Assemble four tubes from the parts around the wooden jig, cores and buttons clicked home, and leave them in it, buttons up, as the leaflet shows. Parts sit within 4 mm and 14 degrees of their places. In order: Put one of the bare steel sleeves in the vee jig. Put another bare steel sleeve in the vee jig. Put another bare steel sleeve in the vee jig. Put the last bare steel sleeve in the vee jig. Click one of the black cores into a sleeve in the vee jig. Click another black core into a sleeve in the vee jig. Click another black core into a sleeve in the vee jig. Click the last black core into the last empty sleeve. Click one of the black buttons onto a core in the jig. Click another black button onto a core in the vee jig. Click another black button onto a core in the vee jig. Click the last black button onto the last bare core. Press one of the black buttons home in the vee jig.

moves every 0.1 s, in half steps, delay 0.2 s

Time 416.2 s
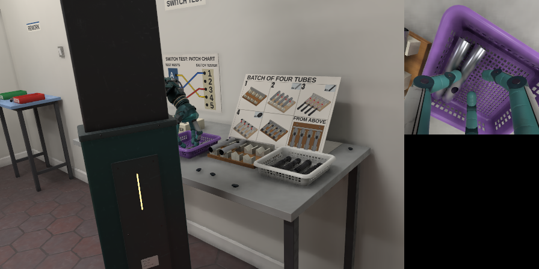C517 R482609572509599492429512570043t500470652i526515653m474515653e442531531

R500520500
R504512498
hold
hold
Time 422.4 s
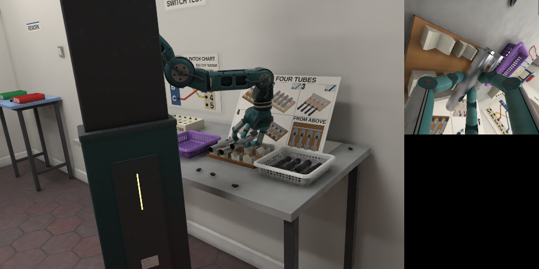C517 R531597537456577547444436552027t500475653i518510652m482510652e482530510

R500530500502500502500i499496499m501496499
R500518500i499496499m501496499
Rt500506498i499497499m501497499
Rt500503499i499498499m500499499
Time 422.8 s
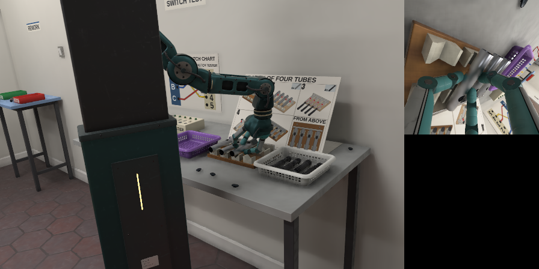C517 R530604538455575548445434552027t500475653i518510652m482510652e485528510

R498502500t500499500i501500500m499500500
Rt500499500
Rt500498500i502501500m498501500
Rt500498500i503502500m498501500
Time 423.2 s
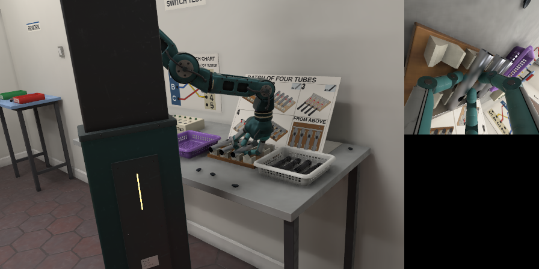C517 R530605537455575548445434552029t500474653i518511652m482511652e485527510

Rt500498499i503502500m497502500
Ri503502500m496502500
Rt500501500
hold
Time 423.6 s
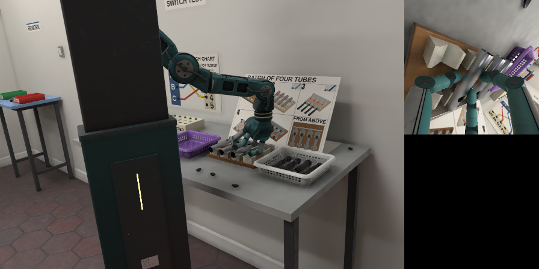C517 R530605537455575548445434552035t500471653i521512652m479512652e485527510

hold
Ri501500501
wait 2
R502494496
R507486491
R509482489
R511482489
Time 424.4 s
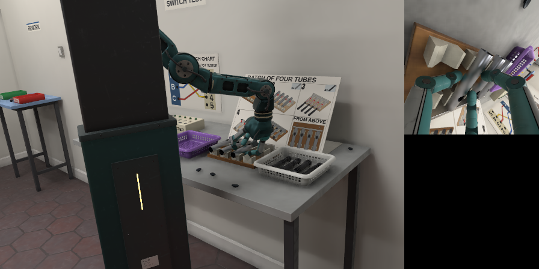C517 R531604537455575548445434552038t500472653i524514653m477513652e485527510

R507470493500502500500
R504450502500504500500t500499500i501500500m499501501
R502446528504524502500t500498500i502501500m498501501
R507456562512552505500
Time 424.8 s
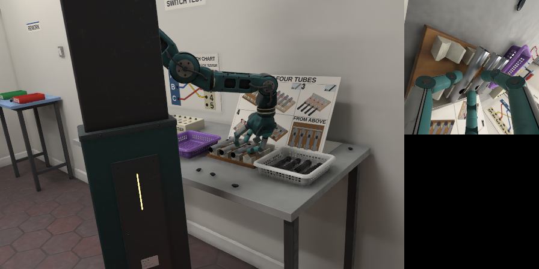C517 R533600535455575548446434552038t500472653i524514653m477513652e485527509

R513470581517572511500m499501500
R517478583517580513500
R516482573515578515500
R513486559513572517500
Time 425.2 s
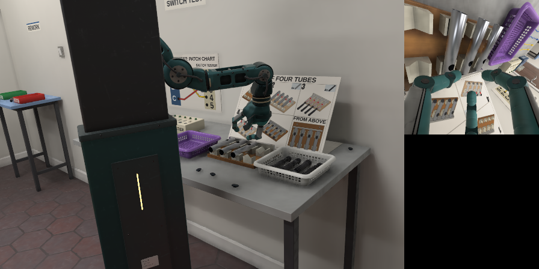C517 R536590549476569568472428563042t500471653i525515653m475514653e478532510

R510488547511566517500
R509490539511562517500
R505492532510558519500
R504494526508556521500
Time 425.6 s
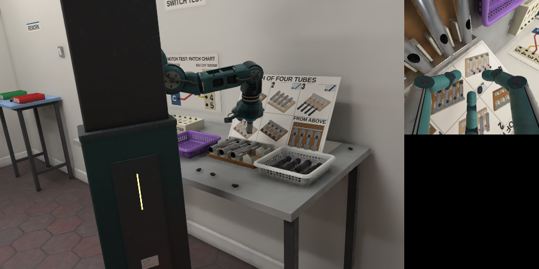C517 R539587561508562578514421560042t500471653i525515653m475515653e472536512

R500496524508556523500
R495500518508556525500
R489502515506560530500
R483506511505564534500
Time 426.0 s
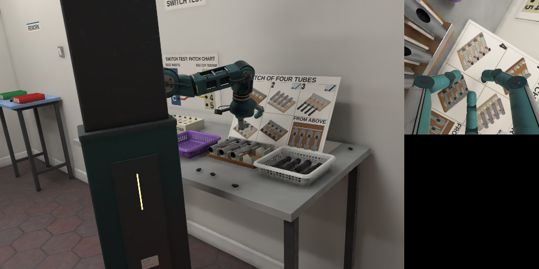C517 R540585567531560574549424542042t500471653i525515653m475515653e467538513

R471512508501568540500
R458518505500572544500
R442522503496574550500
R428524498493576557500
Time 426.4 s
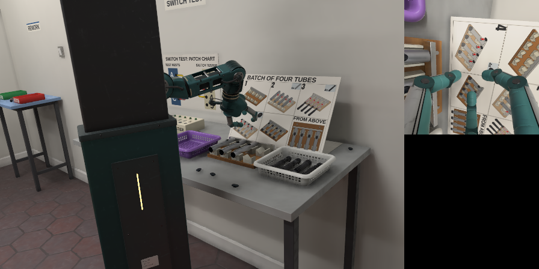C517 R537587569545567559577437514042t500471653i525515653m475515653e463540514

R411522493487574559500
R397522490481572562500
R393518489479566558500
R393514489476556554500
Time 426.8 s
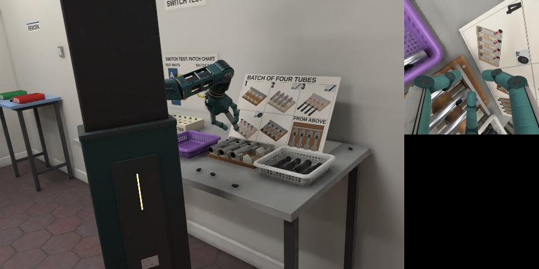C517 R519593567535590526590475463042t500471653i525515653m475515653e455542516

R409510489480542546500
R435506491485530533500
R463504495492518521500
R486502497
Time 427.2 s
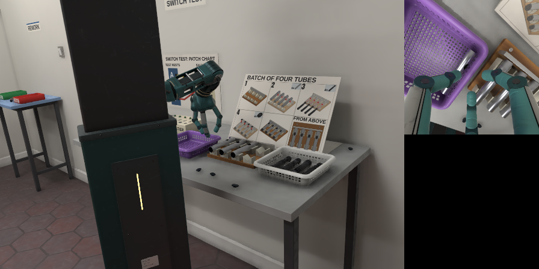C517 R497596565506600503575497434042t500471653i525515653m475515653e451543516

hold
hold
R492522505491498493500
R485542509487498485500
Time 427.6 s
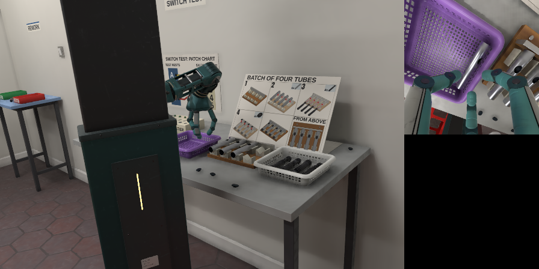C517 R494596564500600500571500430042t500471653i525515653m475515653e451544516

R485546509489498487500
R492536505493498493500
R496530500496498496500
R496524502
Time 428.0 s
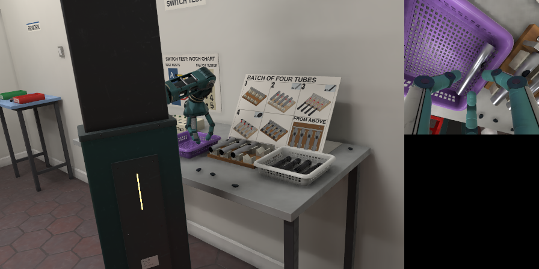C517 R492604565508599492572489431042t500471653i525515653m475515653e448544516

R491514507
R485508511
R483502513
R485494513
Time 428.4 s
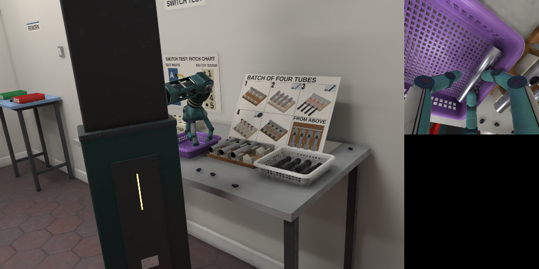C517 R490607566509599491572487432042t500471653i525515652m475515652e448544517

R491474509
R494460504
R498470500
hold
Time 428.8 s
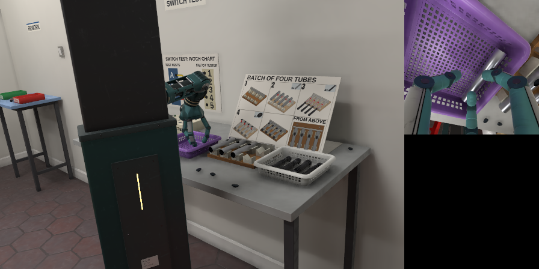C517 R488603569509599491572488432042t500471653i526515653m475515653e447544517

R500498502
hold
hold
hold
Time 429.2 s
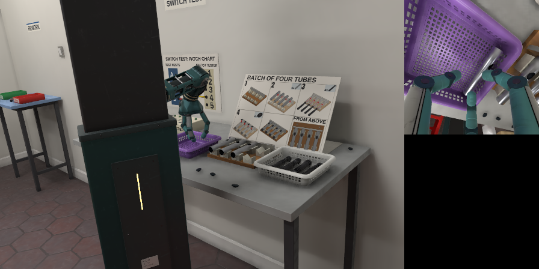C517 R488601569509599491572488432042t500471653i526515653m475515653e447544517

hold
hold
hold
R508486495504500504500
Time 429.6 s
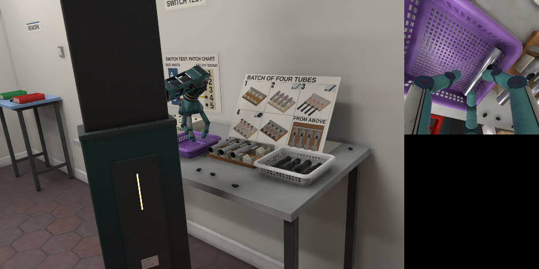C517 R488601569509599491572488432042t500471653i526515653m475515653e447544517

R517474489509500507500
R527474482511500511500
R528484480511500513500
R519494486509500509500
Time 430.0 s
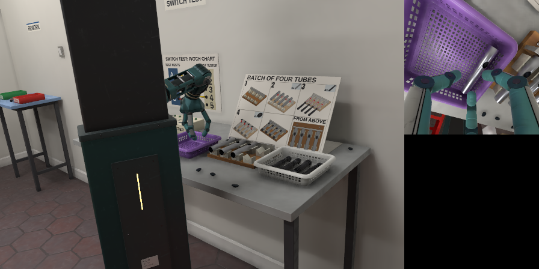C517 R489598568506600495572492432042t500471653i526515653m475515653e448544517

hold
hold
hold
hold
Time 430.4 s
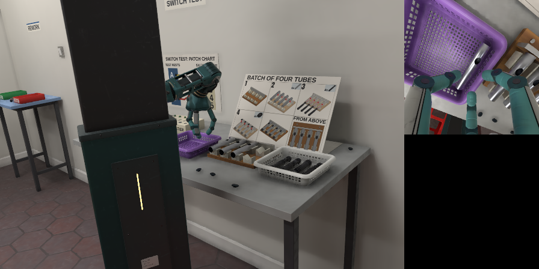C517 R493596565500600501573501431042t500471653i526515653m475515653e451543516

R496512500489502489500
R494526502478502478500
R490536503471502470500
R490540503469502468500
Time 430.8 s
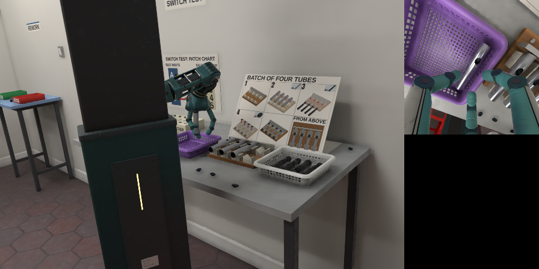C517 R493598565505600495572493431042t500471653i526515653m475515653e449544517

R492540501478502476500
R496536500489500487500
R494526504496500494500
R493516509500500500500
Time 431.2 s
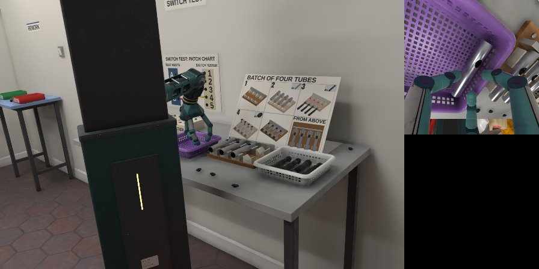C517 R491606565523594477567467434042t500471653i526515653m475515653e445544518

R493510509509500509500
R494510504518500519500
R500510498522500522500
R505508494520500520500t500504500i497498500m503498500
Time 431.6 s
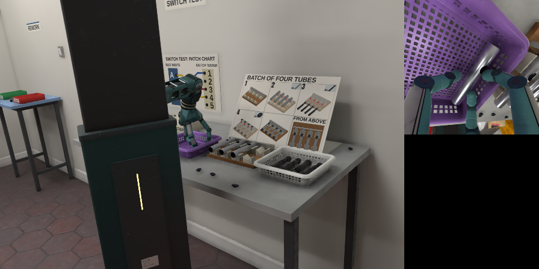C517 R490609566522595478568469434042t500471653i526515653m475515653e446544519

R505506494513500513500t500509500i492496500m508496500
Rt500507500i494497500m506497500
Rt500504498i494497498m506497498
Rt500504498i495497497m505497497
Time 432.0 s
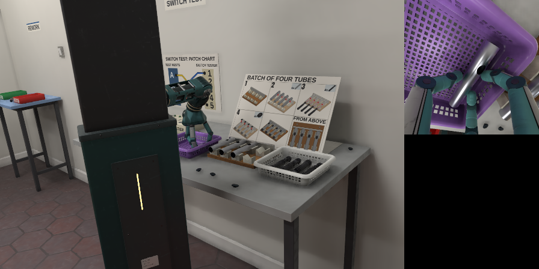C517 R490611566509599491571487430035t500475653i523513653m477513653e448544517

hold
R500498500
R500488500t500504498i498499499m502499499
R500472500
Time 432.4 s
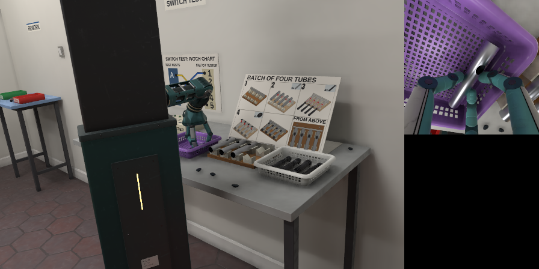C517 R490611566509599491571488430029t500476653i519511651m481511651e448544517

R500452500
R500440500
R500442500
R500454500
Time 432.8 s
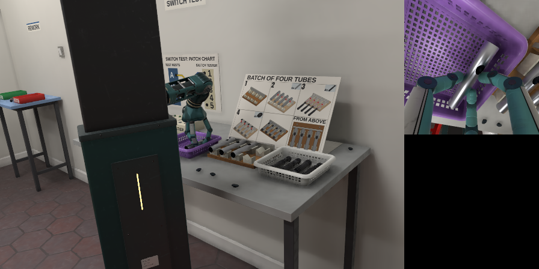C517 R490604566509599491571488430029t500475652i519511651m481511651e447544516

R500474500
R500490502
hold
R500500500
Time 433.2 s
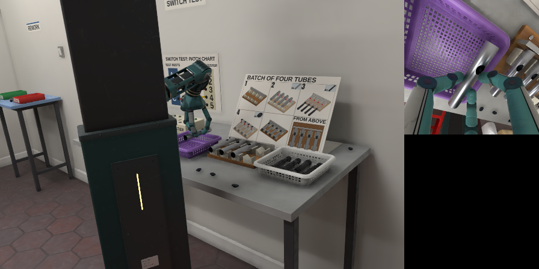C517 R490596566509599491571488430029t500475652i519511651m481511651e448544516

Rt500505498i499498499m501498499 B500500501
Ri499498499m501498499 B500500510
Ri499498499m501498499 B500500527
Ri499498500m501498500 B500500546
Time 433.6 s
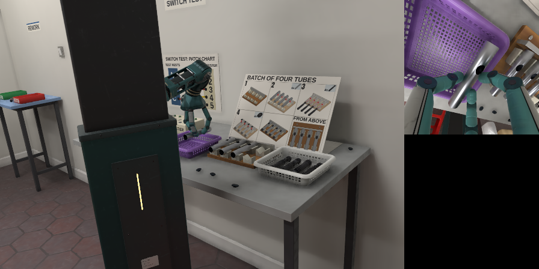C517 R490596566509599491571487431029t500475652i519511651m481511651e447544517

R498500502i499497500m501498500 B500500558
R496500502i499497499m501497499 B500500562
Ri499497499m501497499 B500500558
R500500498500498500500i499497499m501497499 B500500548
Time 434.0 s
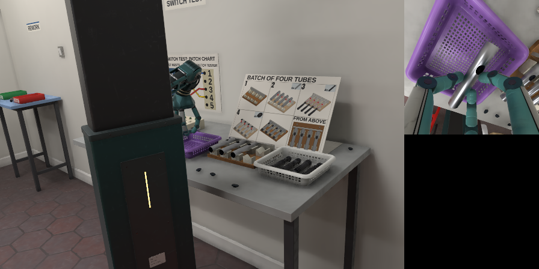C517 R476596574510599493581487443029t500475652i519511652m481511652e442544518

Ri499497499m501497499 B500500532
R502500500500500500500i499497499m501497499 B499500513
R502498500i500497499m500497499 B490500501
R502498500i500497500m500497500 B476500498
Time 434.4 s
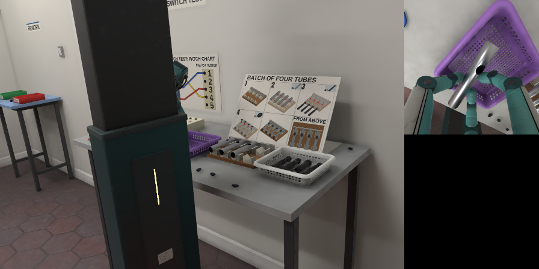C517 R467596577511599494587487452029t500475652i519511651m481511651e439544518

Ri500497500m500497500 B461500499
Ri499497500m500497500 B450500500
Rt500506498i499497499m501497499 B443500500
Ri499497499m501497499 B443500500
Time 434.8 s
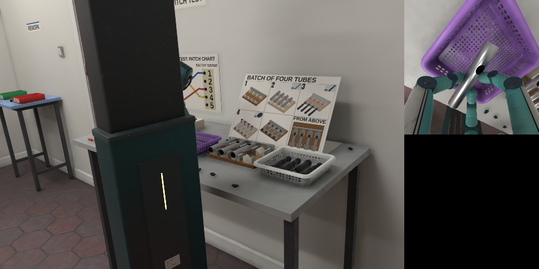C517 R474596568511599493587487452029t500475652i519511652m481511652e444544511

Rt500504499i497498499m503498499 B447500500
B456500500
B469500500
B485500500
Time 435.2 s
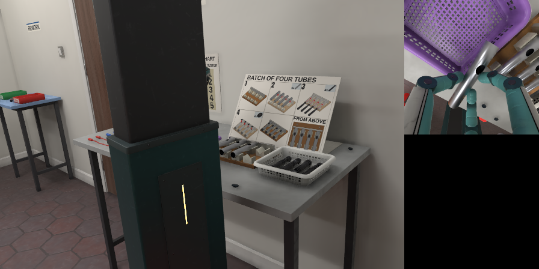C517 R490596546511599494587488452029t500475653i519511652m481511651e461544488

hold
hold
hold
hold
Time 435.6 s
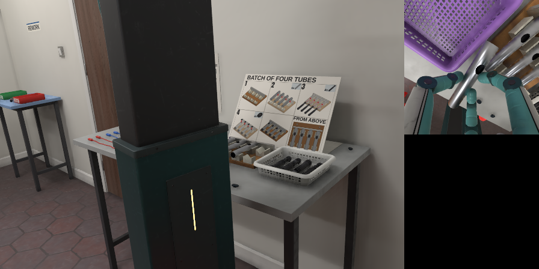C517 R492596544511599494587487452028t500475653i518511652m482511651e463544485

hold
R523492490502502504500
R545490484504506506500
R570492476507510509500
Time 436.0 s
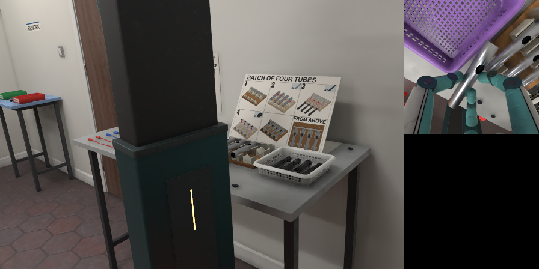C517 R493595543510599494587488451028t500475653i518511652m482511651e464544485

R588496471507512511500
R600498466507514513500
R603500463509516513500
R601500464511514511500
